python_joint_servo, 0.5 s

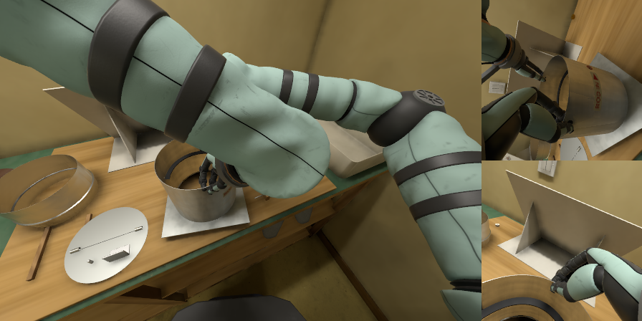R joints 104 37 -69 95 -125 68 -125, 529 107 179, -15 40 -90, 93 36 1, 0, tips 13 36 104, 18 44 104, 4 44 105. L joints 147 31 -100 117 147 -117 155, 364 39 177, -15 40 -91, -94 -35 0, 0, tips 13 -34 104, 18 -42 105, 2 -43 105. Torso joints 183. Base. Head -4 36. Camera 187 -6 449, 67 -5 -74, -7 -100 1
right.servo_j([1.820, 0.653, -1.198, 1.659, -2.183, 1.189, -2.175])
right.gripper.move(0.000)
right.move_thumb(0.013, 0.036, 0.104)
right.move_index(0.018, 0.044, 0.104)
right.move_middle(0.004, 0.044, 0.105)
left.servo_j([2.565, 0.538, -1.746, 2.046, 2.565, -2.046, 2.698])
left.gripper.move(0.000)
left.move_thumb(0.013, -0.034, 0.104)
left.move_index(0.018, -0.042, 0.105)
left.move_middle(0.002, -0.043, 0.105)
torso.move(0.183)
base.move(0.000, 0.000, 0.000)
head.move(-0.067, 0.628)

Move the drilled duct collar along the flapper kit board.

right.servo_j([1.783, 0.645, -1.217, 1.667, -2.220, 1.160, -2.146])
right.move_thumb(0.019, 0.071, 0.080)
right.move_index(0.015, 0.022, 0.092)
right.move_middle(0.004, 0.027, 0.095)
left.servo_j([2.558, 0.500, -1.791, 2.061, 2.503, -1.963, 2.691])
left.move_thumb(0.018, -0.070, 0.080)
left.move_index(0.015, -0.017, 0.089)
left.move_middle(0.005, -0.030, 0.097)
torso.move(0.182)
